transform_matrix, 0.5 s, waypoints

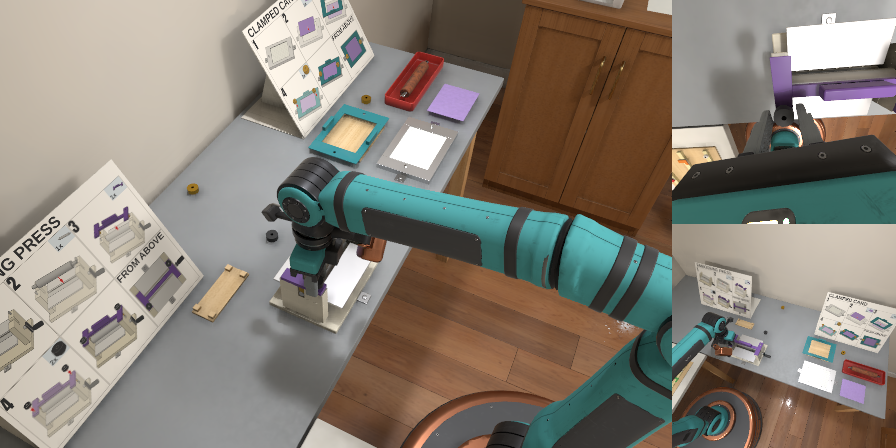R 504 -30 927, 0 0 -100, 15 -99 0, 34. Camera 176 519 1795, 31 -59 -75, -89 -46 -1
matrix: 0.988 0.154 0.002 0.504 0.154 -0.988 0.004 -0.030 0.003 -0.003 -1.000 0.927; gripper: 0.034

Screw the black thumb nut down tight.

matrix: 0.379 0.925 0.002 0.504 0.925 -0.379 0.000 -0.029 0.000 0.002 -1.000 0.927
